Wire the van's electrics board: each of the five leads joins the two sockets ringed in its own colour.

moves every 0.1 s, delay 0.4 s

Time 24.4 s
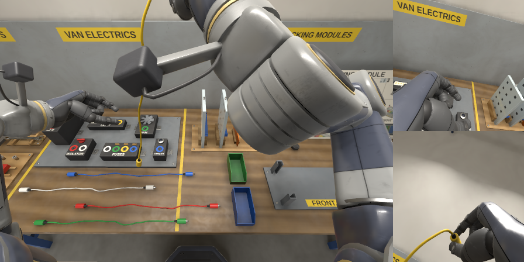C549 R491514329462535586494407535003t515536625i515561626m507545563r490543556l478541551e576553315 L444578332571566522531498405021t515479624i515428625m506456574r490460566l479461560e395610261 E500549

B481558498
B482555499
B484550499
B485545499
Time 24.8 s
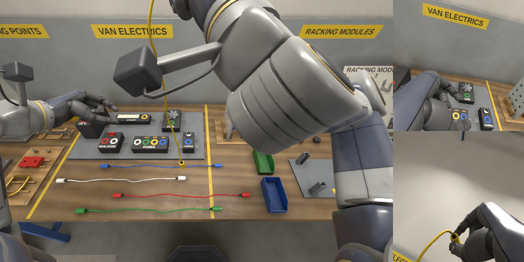C549 R491514329462535586494407535003t515536625i515561626m507545563r490543556l478541551e577553315 L444578332572566522531498405021t515479624i515428625m506456574r490460566l479461560e395610261 E500549

B487540499
B489534499
B492528499
B494521500
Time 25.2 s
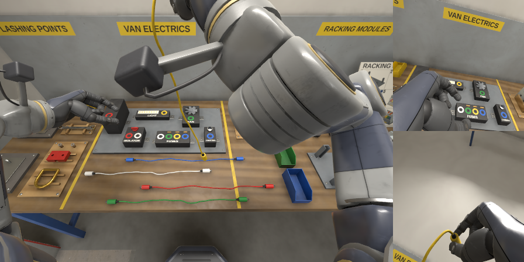C549 R491514329462535586494407535003t515536625i515561626m507545563r490543556l478541551e576554315 L444578332572566522531498405021t515479624i515428625m506456574r490460566l479461560e395610261 E500549

B496514500
B497507500
hold
hold
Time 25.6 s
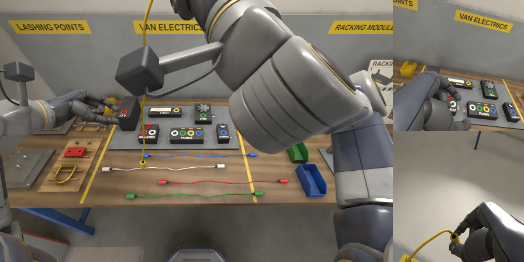C549 R491514329462535586494407535003t515536625i515561626m507545563r490543556l478541551e575554314 L444578332572566522531498405021t515479624i515428625m506456574r490460566l479461560e393610261 E500549

hold
hold
hold
hold
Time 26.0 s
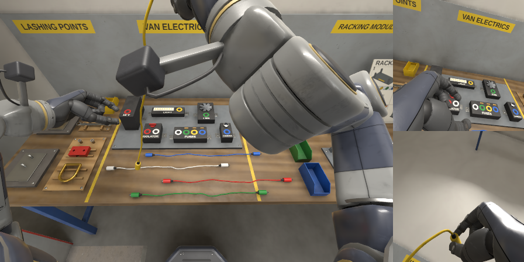C549 R491514329462535586494407535003t515536625i515561626m507545563r490543556l478541551e573554314 L444578332571566522531498405021t515479624i515428625m506456574r490460566l479461560e391610260 E500549

hold
hold
hold
hold
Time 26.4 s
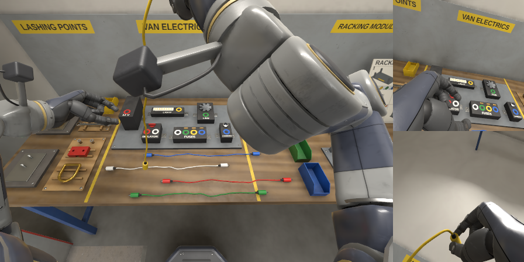C549 R491514329462535586494407535003t515536625i515561626m507545563r490543556l478541551e573553313 L444578332572566522531498405021t515479624i515428625m506456574r490460566l479461560e392610260 E500549

hold
hold
hold
hold
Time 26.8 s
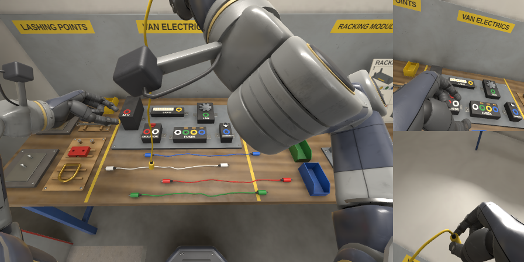C549 R491514329462535586494407535003t515536625i515561626m507545563r490543556l478541551e573553314 L444578332572566522531498405021t515479624i515428625m506456574r490460566l479461560e391610260 E500549

hold
hold
hold
hold
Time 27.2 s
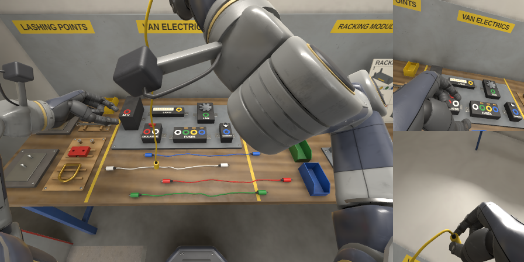C549 R491514329462535586494407535003t515536625i515561626m507545563r490543556l478541551e573553314 L444578332572566522531498405021t515479624i515428625m506456574r490460566l479461560e392610260 E500549

hold
hold
hold
hold
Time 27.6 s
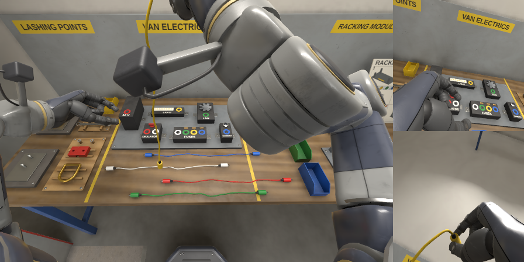C549 R491514329462535586494407535003t515536625i515561626m507545563r490543556l478541551e573553314 L444578332572566522531498405021t515479624i515428625m506456574r490460566l479461560e392610260 E500549

hold
hold
hold
hold
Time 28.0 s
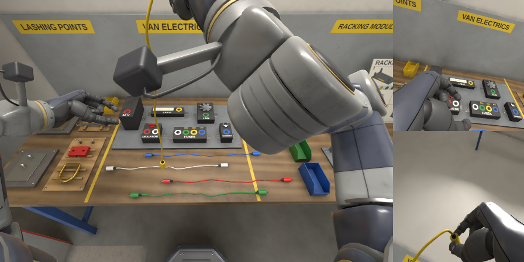C549 R491514329462535586494407535003t515536625i515561626m507545563r490543556l478541551e573553314 L444578332572566522531498405021t515479624i515428625m506456574r490460566l479461560e392610260 E500549

hold
hold
hold
hold
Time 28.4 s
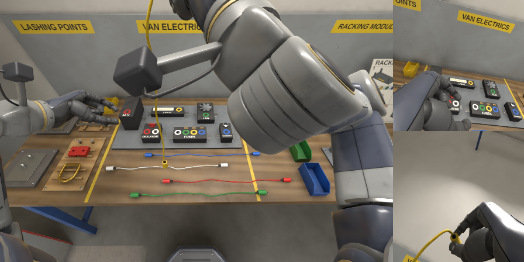C549 R491514329462535586494407535003t515536625i515561626m507545563r490543556l478541551e573553314 L444578332572566522531498405021t515479624i515428625m506456574r490460566l479461560e392610260 E500549

hold
hold
hold
hold
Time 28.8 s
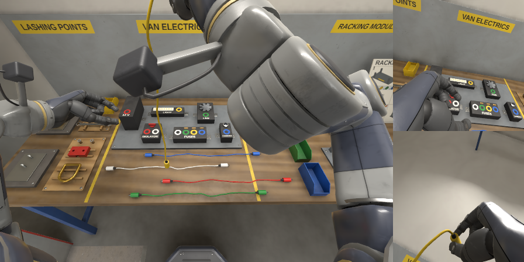C549 R491514329462535586494407535003t515536625i515561626m507545563r490543556l478541551e573553314 L444578332572566522531498405021t515479624i515428625m506456574r490460566l479461560e392610260 E500549

hold
hold
hold
hold
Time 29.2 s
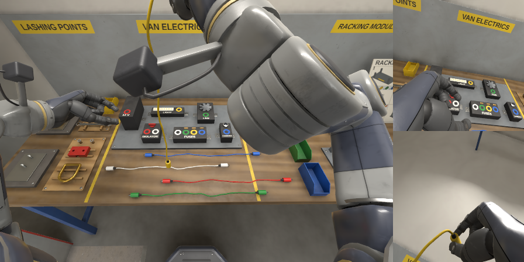C549 R491514329462535586494407535003t515536625i515561626m507545563r490543556l478541551e573553314 L444578332572566522531498405021t515479624i515428625m506456574r490460566l479461560e392610260 E500549

Rt502511497r500500501
hold
hold
hold
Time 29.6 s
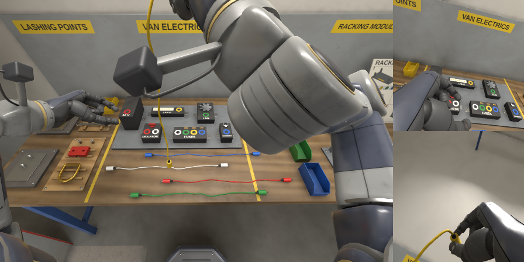C549 R491514329462535586494407535003t515536625i515561626m507545563r490543556l478541551e573553314 L444578332572566522531498405021t515479624i515428625m506456574r490460566l479461560e392610260 E500549

hold
hold
hold
hold
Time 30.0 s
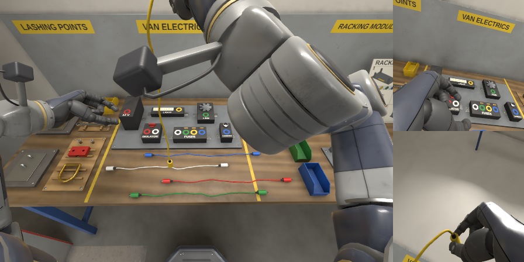C549 R491514329462535586494407535003t515536625i515561626m507545563r490543557l478541551e573553314 L444578332572566522531498405021t515479624i515428625m506456574r490460566l479461560e392610260 E500549

hold
hold
hold
hold
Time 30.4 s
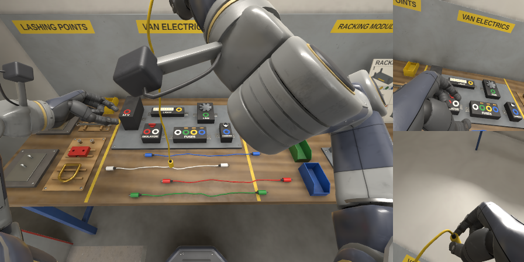C549 R491514329462535586494407535003t515536625i515561626m507545563r490543557l478541551e573553314 L444578332572566522531498405021t515479624i515428625m506456574r490460566l479461560e392610260 E500549

R497501499 L497501499t500496500i499504500
R492503499 L492502500500500501500t501484497i501514497m500500499r500500499l500500499
R485505499 L485505502500500502500t500497500i500502500m499500500l500500499
R478507499499499499500 L479507503500501503500t501485496i502514496m500500499r500500499
R472509500e478497504 L473510504499501503500t499506501i499495501m500500501r500500501l500500501
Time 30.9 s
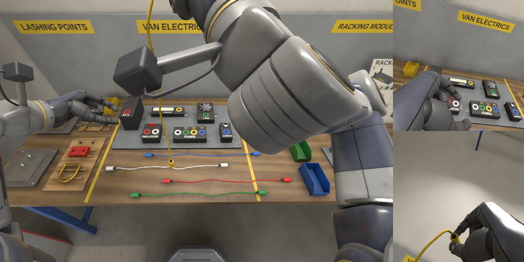C549 R491514329462535586494407535003t515536625i515561626m507545563r490543557l478541551e573553314 L444578332572566522531498405021t515479624i515428625m506456574r490460566l479461560e392610260 E500549

R469511500e476497504 L469511505499500504500t500506501r500500501l500500501
R467512500499499499500e474497503 L468511505500500504500i499492502
R467511500e473498502 L468511505500501504500
R468511500499499499500e473500501 L468511505500501504500
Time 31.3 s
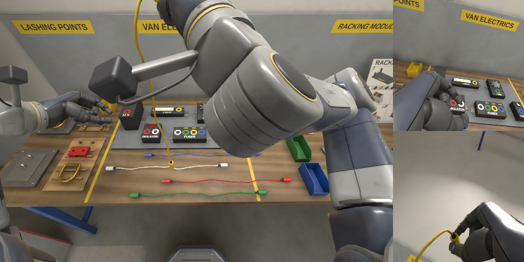C549 R485516329462536585493407536003t515536625i515562626m507545563r490543557l478541551e567553315 L437580333570568521530499405007t515469623i516437624m506456574r490460566l479461559e392611257 E500549

R468511500e472502500 L468511505499500504500
R468511500499499499500e472503499 L469511504499500504500
R468512500e473503498 L469511504500500504500
R468512500499499499500e474502497 L469511505500500504500
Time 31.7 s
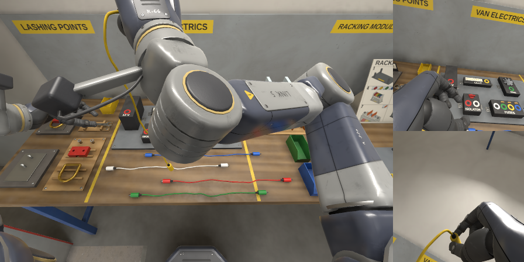C549 R470521330461538584491408537003t515536625i515562626m507545563r490543557l478541551e556551316 L423586336566572520529499404015t515474624i515432625m506456575r490460566l478461560e392612253 E500549

R468511500e474502496 L469511505500501504500
R468511500499499499500 L468511505500501504500
R468511500 L469511505499500504500
R468511500500499499500 L473510505499500505500
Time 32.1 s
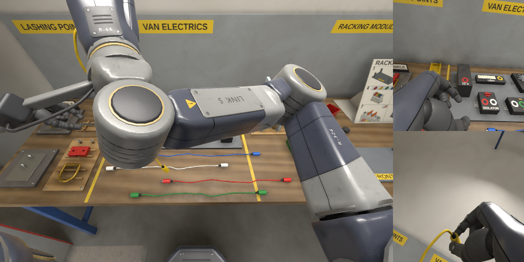C549 R454527330461540583490408539003t515536625i515562626m507545563r490543557l478541551e541552316 L407592339562576519529500404015t515474624i515432625m506456575r490460566l478461560e391611251 E500549

R468511500499499499500e477503493 L478509504500500505500
R468511500499498499500e477503492 L485507502499501506500
R470511499t502512496e477504491 L492505501499501507500
R477513499499499499500t502511496i501491497r499500499 L500504501499501508500
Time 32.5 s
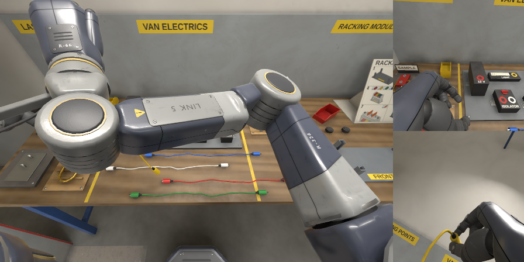C549 R441532331461541582488409540003t515536625i515562626m507545563r490543557l478541551e532554314 L395597341559579517528501404015t515474624i515432625m506456575r490460566l478461560e389609252 E500549

R485514499498498499500 L506503500499501508500
R498516499498498498500 L508502500499501509500
R511518499497498497500 L508502499499501509500e498498498
R522519498496497496500 L508502499499502508500e498497498
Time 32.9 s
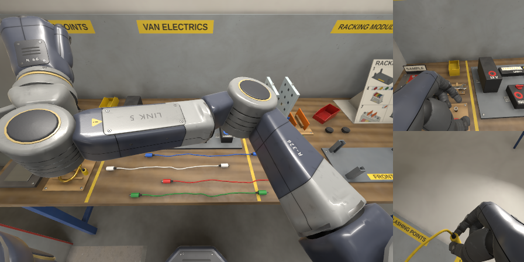C549 R426537332460543581486410540003t515536625i515562626m507545563r490543557l478541551e522555310 L387600343552584516526502404015t515474624i515432625m506456575r490460566l478461560e388607252 E500549

R529520497496496496500 L508502499499502508500
R534520497496496496500i502489498e533508511 L508503499499501509500
R537520498495496495500t502513496i502487497e537507510 L508503499499501508500
R540520498494496494500t501514496i502485496m500500499l500501500e542508509 L507503500498501508500
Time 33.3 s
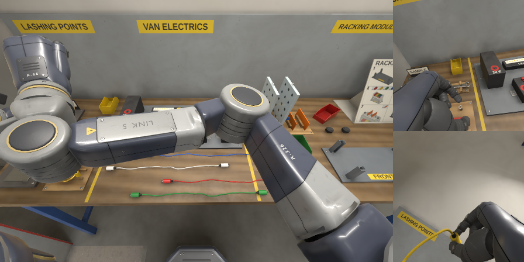C549 R425546332460548578481412544002t515536624i515562626m507545564r489543556l478541551e524560312 L389602343539591513524504403015t515474624i515432625m506456575r490460566l478461560e387606252 E500549

R543520497494495493500t502516495i503483495e545510506 L507503500498501508500
R545519496494495493500t502517494i503482494e548509503 L507503499499502509500
R545519496494495493500t502519493i503480493e552507500 L508502499499502509500
R545520497493495493500e553507495 L507502499499501508500
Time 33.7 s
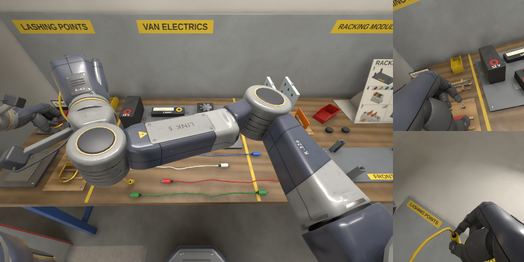C549 R438554331459554573473416547002t515537624i515562627m507545564r489543556l478541551e536562315 L391604343530595511522505402015t515474624i515432625m506456575r490460566l478461560e387606251 E500549

R544522497493494492500e555509490 L507503499499501508500
R543522497493494492500e554508485 L507503499499502509500
R542524496493494492500t502517494i503482494r500501499e554507480 L508504500498502509500
R541526496492494492500t502519493i503481493e555505475 L509504500498502510500
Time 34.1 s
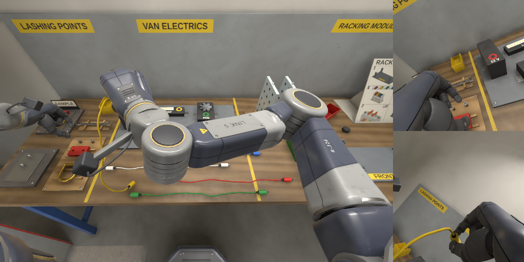C549 R459564329460566563460425553002t515537624i515562627m507545563r489543556l478542551e563567316 L393606343516598508519505402015t515474624i515432625m506456575r490460566l478461560e386605252 E500549

R540527496492494491500t502516494i503483494 L510504499498502512500
R540527497492494491500t501514495i502485495 L511505499498502514500
R540528497492493491500t502516494i503483494 L512507500498502516500
R538530496492493492500t502518493i503482493e543492459 L513508500497503518500
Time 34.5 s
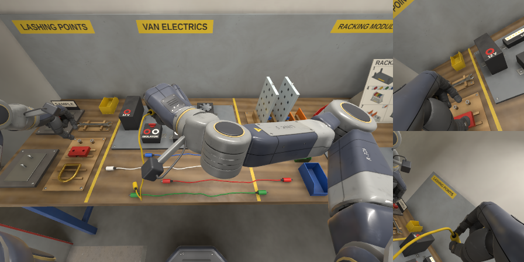C549 R477576327463577552447436556002t515537624i515562627m507545563r489543556l478542551e587571307 L396608343503600506515505401015t515474624i515432625m506456575r490460566l478461560e386605253 E500549

R536531496492494492500t502517494i503483494e536488461 L514508499497503518500
R534533497493495492500t501515495i502485495e528488464 L514508499497503518500
R532535498493495493500t501516494i503483494e522486467 L513509499497503518500
R531537497493494493500t501515495i502485495e518481471 L513510499497503518500
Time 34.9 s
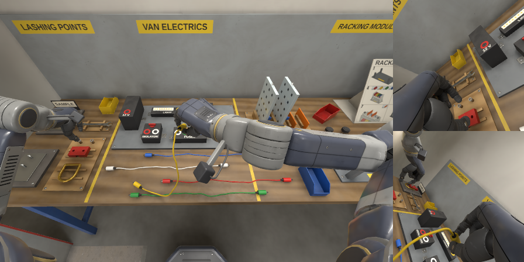C549 R492587326468586541435449557002t515536624i515562626m507545563r490543556l478542551e603571296 L399611343484599503512505401015t515474624i515432625m506456575r490460566l478461560e386604255 E500549

R531537497494494493500t501517494i503483495e513480476 L514510497497503517500
R528533498495496493500t501511497i502488497e509480483 L516512490498503514500
R523527497495496494500t501513496i502486496 L518515482499502511500
R516520497496497496500t501509497i502489497 L520520473499501507500e504509494
